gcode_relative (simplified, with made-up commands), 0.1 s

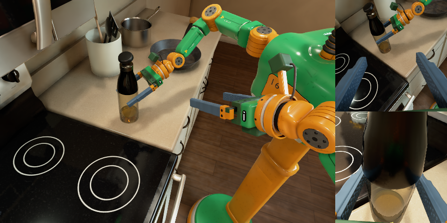R 458 -337 147, 91 16 -37, 16 -99 -2, 72. L 350 -26 361, 8 -86 -50, -99 -2 -13, 80. Camera 616 249 680, -35 -62 -71, -90 43 8

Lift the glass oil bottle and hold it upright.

T1 G91 G1 X-10.4 Y21.1 Z-0.1 A0.4 B0.2 C2.4 S61.4
T2 G91 G1 X0.9 Y-15.3 Z-3.5 A1.9 B1.0 C3.5 S80.0
